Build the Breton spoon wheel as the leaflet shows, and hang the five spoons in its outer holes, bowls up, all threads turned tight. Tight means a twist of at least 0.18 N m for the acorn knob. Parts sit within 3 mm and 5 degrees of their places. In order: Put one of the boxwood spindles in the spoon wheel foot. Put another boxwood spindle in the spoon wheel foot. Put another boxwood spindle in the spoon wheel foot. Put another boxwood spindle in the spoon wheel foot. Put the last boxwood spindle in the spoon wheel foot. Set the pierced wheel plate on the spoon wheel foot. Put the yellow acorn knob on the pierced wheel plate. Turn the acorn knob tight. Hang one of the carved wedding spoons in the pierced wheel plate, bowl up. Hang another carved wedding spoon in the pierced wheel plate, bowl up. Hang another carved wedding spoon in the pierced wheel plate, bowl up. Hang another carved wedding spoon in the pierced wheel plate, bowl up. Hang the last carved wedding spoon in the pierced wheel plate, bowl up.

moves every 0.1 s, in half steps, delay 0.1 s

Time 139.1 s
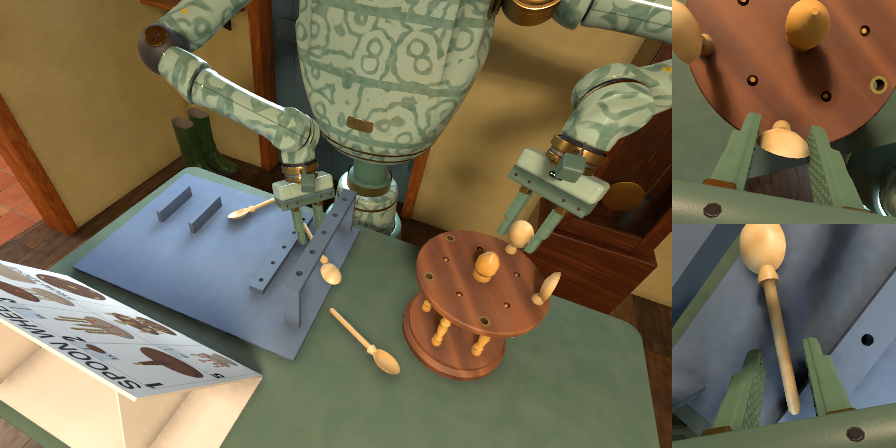C544 R495642382518591463411499455031e423569432 L573601348474594479436500577036e652535389

hold
hold
hold
R499498502 L501498503
R494486504 L503488503
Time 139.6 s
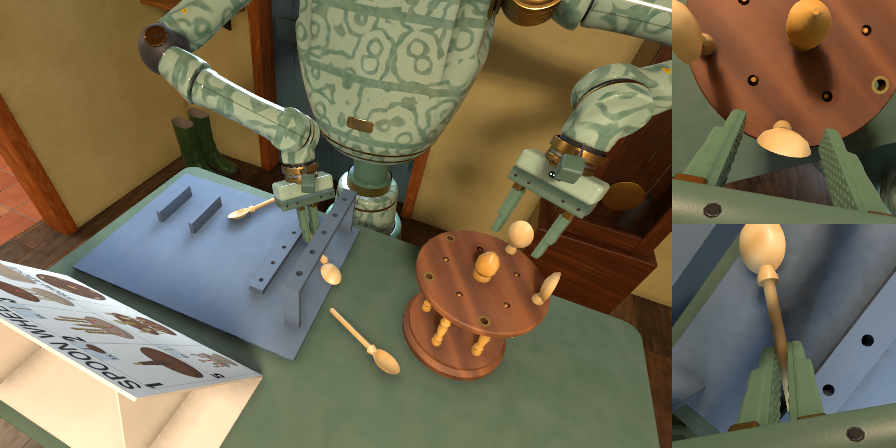C544 R495642382518591463411499455008e423569432 L573601348475595479436500577058e652536389

R487470506 L506476507
R466456515 L503460503501496503500
R442446522 L496450499505492504500
R429438528 L483442489511488504500
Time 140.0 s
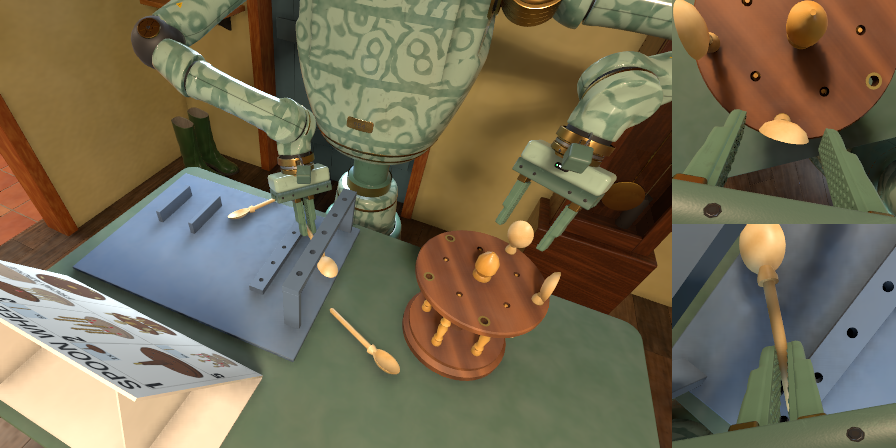C544 R490635384518591463411499455008e416563436 L574595348474594479435499576058e653532391

R432434527 L473440481515484506500
R450424517 L465440474516480508500
R476412506e472438513 L461442468518478509500
R501410486497500503500e491442484 L457442466520476508500
